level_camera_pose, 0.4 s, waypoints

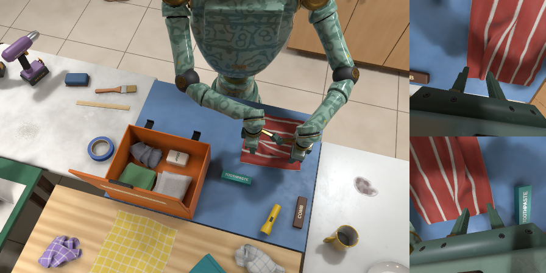R 170 1287 651, 10 99 -2, -25 1 -97, 40. L 319 1290 610, -7 99 7, 25 -5 97, 40. Base. Camera 1368, -2 88 48, 100 2 0
R543822413510599498475501403040 L580822403493599507525495597040 B500500500

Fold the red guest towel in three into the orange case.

B525490500
